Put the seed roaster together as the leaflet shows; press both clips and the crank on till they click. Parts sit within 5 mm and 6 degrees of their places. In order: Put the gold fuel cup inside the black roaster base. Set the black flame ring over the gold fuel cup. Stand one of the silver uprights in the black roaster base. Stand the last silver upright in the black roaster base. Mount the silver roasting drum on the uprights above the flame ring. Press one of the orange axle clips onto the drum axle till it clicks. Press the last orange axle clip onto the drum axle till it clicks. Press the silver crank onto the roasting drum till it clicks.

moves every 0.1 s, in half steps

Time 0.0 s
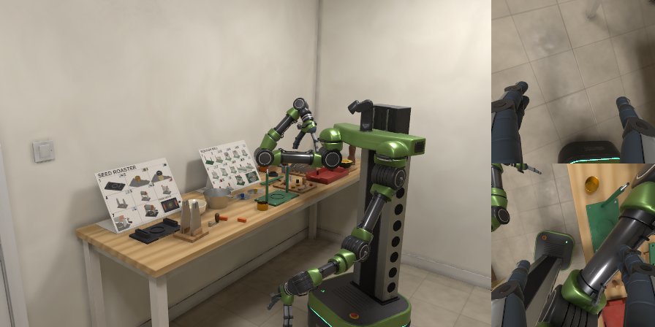C514 R579608777489599490431500572126t500425646i512574647m488574647e523622790 L533766630472596498455489589126t500575645i512426647m488426647e624703669

R503500501 L502498499
R503498501 L500496500
R503492501e501498496 L500490500e497490499
R503482501e501488496 L501482502e497482499
R503474501e501478496 L503474501e497472499
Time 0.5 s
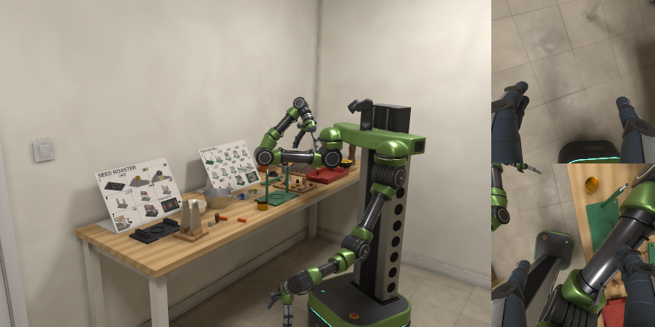C514 R579607777489599490431500572126t500425646i512574647m488574647e523621790 L533764630472596498455489589126t500575645i512426647m488426647e624701668

R503466501e501472496 L503466501e497464499
R503458501e501464496 L502456499e497456499
R502448499e501454496 L500448500e497450499
R502440499e501446496 L500440500e497448499
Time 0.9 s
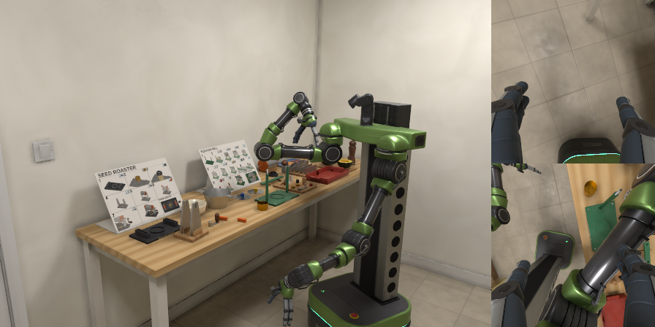C514 R579599777489599490431500572126t500425646i512574647m488574647e523614790 L533757630472596498455489589126t500575645i512426647m488426647e624695669

R503438501e501444496 L501438502e498448501
R503440501e501446497 L503440501e500448500
R503446501e501450497 L503444501e497446499
R503446501e501450496 L502444499e497444499
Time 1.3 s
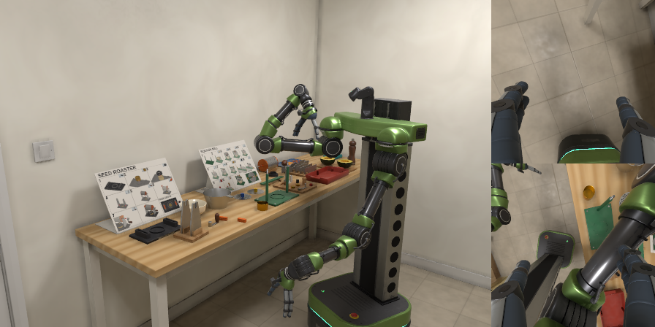C514 R579589777489599490431500572126t500425646i512574647m488574647e523604790 L533747630472596498455489589126t500575645i512426647m488426647e624686669

R503446501e501452496 L502444499e497444499
R503448501e501454496 L500448500e497444499
R503448501e501454496 L501448502e497446499
R503450501e501456496 L501448502e497446499
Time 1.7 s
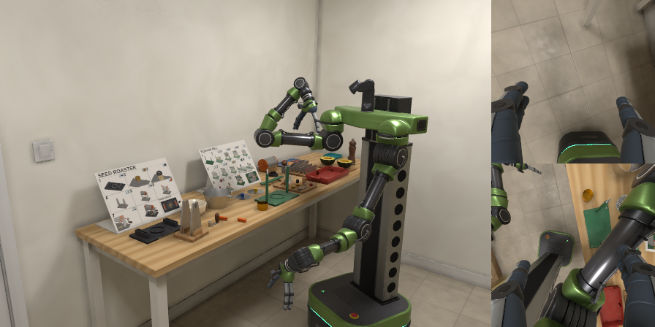C514 R579581777489599490431500572126t500425646i512574647m488574647e523595790 L533739630472596498455489589126t500575645i512426647m488426647e624677669

R503446501e501452496 L503444501e497446499
R503448501e501452496 L503446501e497444499
R503446501e501450496 L502444499e497444499
R503448501e501452496 L502446499e497444497
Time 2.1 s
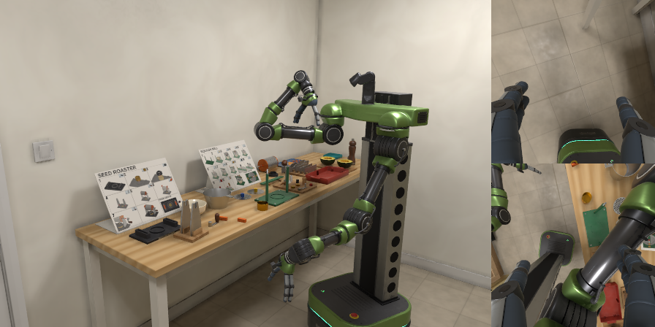C514 R579571777489599490431500572126t500425646i512574647m488574647e523586790 L533729630472596498455489589126t500575645i512426647m488426647e624668669

R503448501e501452496 L502448499e497444497
R503444501e501450496 L501446502e497444499
R503446501e501452496 L501446502e497444499
R503446501e501452496 L501446502e497444499
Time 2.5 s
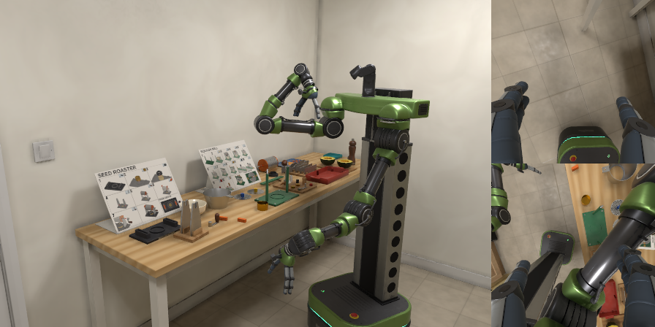C514 R579562777489599490431500572126t500425646i512574647m488574647e523577790 L533720630472596498455489589126t500575645i512426647m488426647e624659669

R503446501e501452496 L503444501e497444499
R503446501e501452496 L502446499e497444499
R503446501e501450496 L502444499e497446499
R503448501e501454496 L502446499e497446497
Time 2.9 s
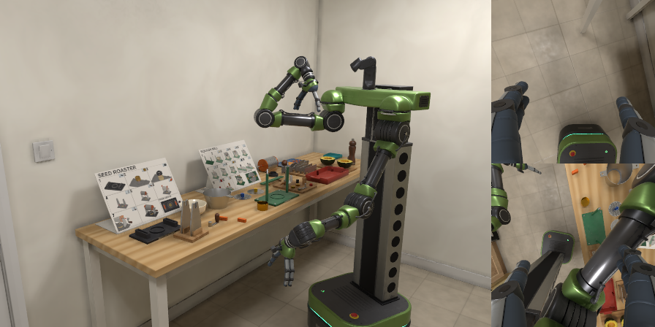C514 R579553777489599490431500572126t500425646i512574647m488574647e523568790 L533711630472596498455489589126t500575645i512426647m488426647e624650669

R502450499e501454496 L503448501e497446499
R503448501e501454496 L503448501e497444499
R504448501e501452496 L503448501e497444499
R504446501e501452496 L500446500e497444497
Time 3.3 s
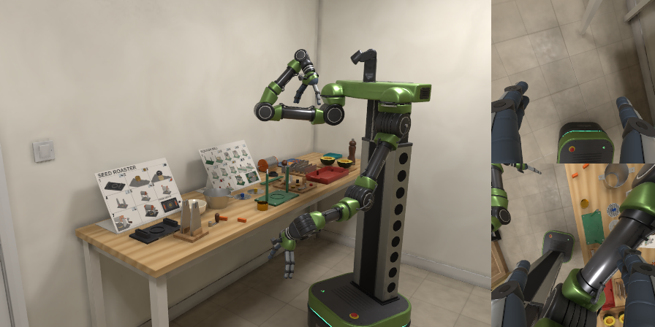C514 R579544777489599490431500572126t500425646i512574647m488574647e523559790 L533702630472596498455489589126t500575645i512426647m488426647e624641669

R503448501e501454496 L500446500e497446497
R503448501e501456496 L500448500e497446497
R503448501e501454496 L503448501e497446499
R503446501e501452496 L503446501e497446499
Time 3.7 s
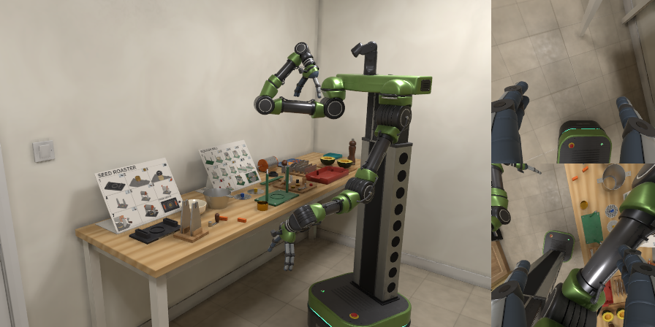C514 R579535777489599490431500572126t500425646i512574647m488574647e523550790 L533693630472596498455489589126t500575645i512426647m488426647e624633669

R503448501e501454496 L503446501e497446499
R503448501e501454496 L503446501e497446499
R503448501e501454496 L503446501e497444497
R503450501e501456496 L503450501e497442497
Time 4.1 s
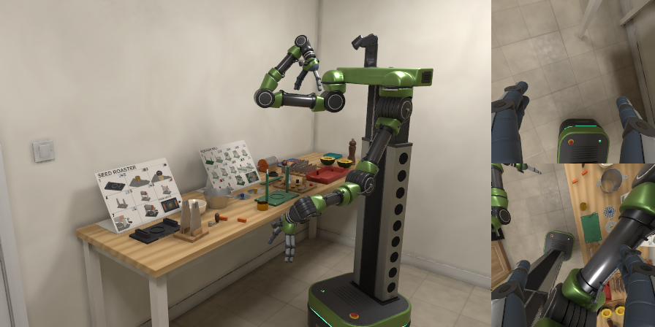C514 R579528777489599490431500572126t500425646i512574647m488574647e523542790 L533685630472596498455489589126t500575645i512426647m488426647e624624669

R504456501e500462494 L502456499e495440497
R504466501e500470494 L502464499e494450496
R504474501 L502472499e495464497
R503484501 L503482501e497480497
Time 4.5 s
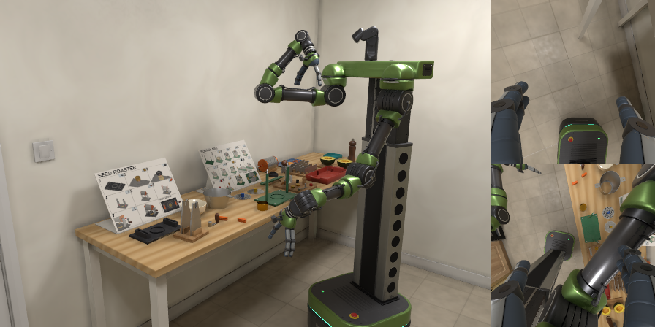C514 R579521777489599490431500572126t500425646i512574647m488574647e523535790 L533678630472596498455489589126t500575645i512426647m488426647e624615669

hold
hold
hold
Rt500503500i500497500m500497500 L515486514499498503500t500497500i500504500m500504500
Rt500511500i500489500m500489500 L534474527497496505500t500488500i500512500m500512500
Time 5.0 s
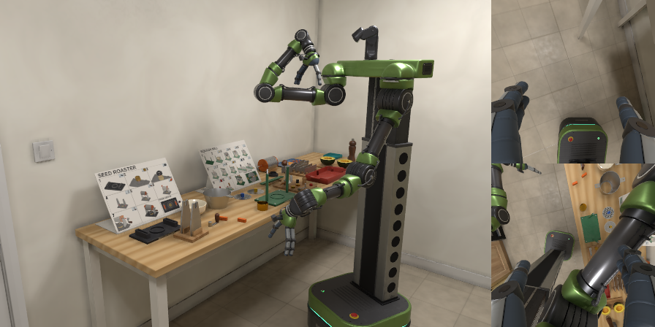C514 R579521777489599490431500572126t500426646i512573647m488573647e523534790 L534678630472596498455489589126t500575646i512427647m488427647e625615669

Rt500512500i500488500m500488500 L560456548496494506500t500488500i500512500m500512500
Rt500511499i500489499m500489499 L577442564496494508500t500489500i500511500m500511500
Rt500510499i500490499m500490499 L589432574496494508500t500489500i500511500m500511500
Rt500505501i500497501m500497501 L595428579496494508500i500506500m500506500
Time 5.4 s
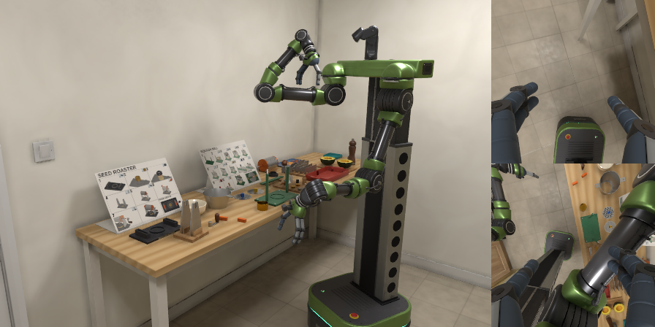C514 R579521777489599490431500572101t500440645i512558647m488558647e523534790 L545669640468595494452489587101t500560646i512442647m488442647e639625681

Rt500522501i500483501m500483501 L597428580496494506500t500488501i500509501m500509501
Rt500504500i500497500m500497500 L597428580496494506500t500499500i500502500m500502500
Rt500521499i500483500m500483500 L599428580496494506500t500494500i500505500m500505500
Rt500493499i500504499m500504499 L598428578497494505500t500475497i500520499m500520499
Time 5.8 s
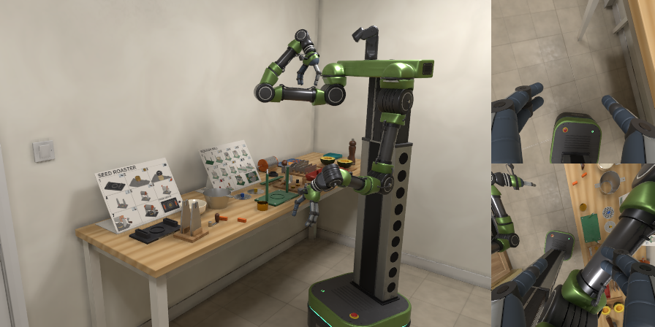C514 R579521777489599490431500572078t500453646i512548647m488548647e523534790 L561657653465593490450490586087t500553646i512448647m488448647e655631694

L596428578497494505500t500496500i500503500m500503500
L593430575496494508500t500506499i500497499m500497499
L582440566496494508500t500514500
L566452555496494506500
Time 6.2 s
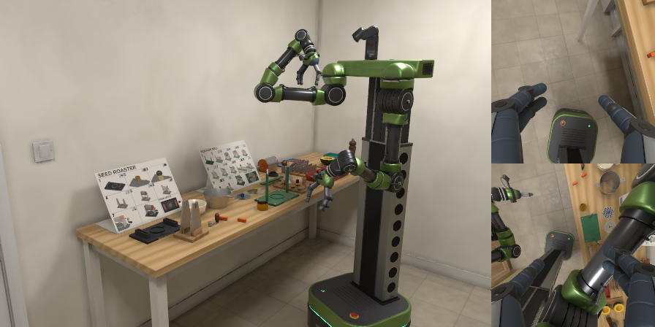C514 R579521777489599490431500572087t500447646i512552647m488552647e523534790 L575646665462592487447490584077t500547646i512453647m488453647e670632705

L540470533
L520484517i500499500m500499500
hold
hold
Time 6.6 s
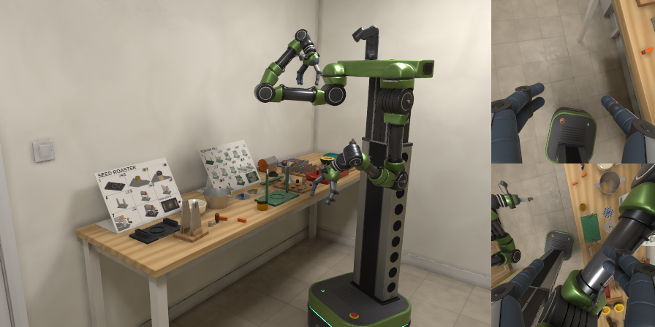C514 R579521777489599490431500572089t500446646i512552647m488552647e523535790 L581641670461591485446491583085t500552646i512449646m488449646e676632709

hold
L502500499501500502500
R504498501
hold
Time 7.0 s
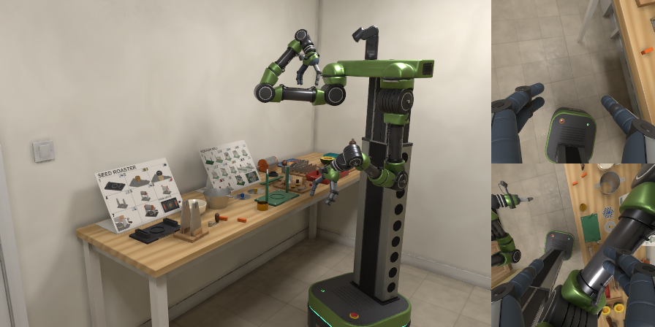C514 R579521777489599490431500572089t500446646i512552647m488552647e523534790 L581641670460590485446490583085t500552646i512449646m488449646e676632709

hold
hold
hold
R504498501 L504498501
R506498500
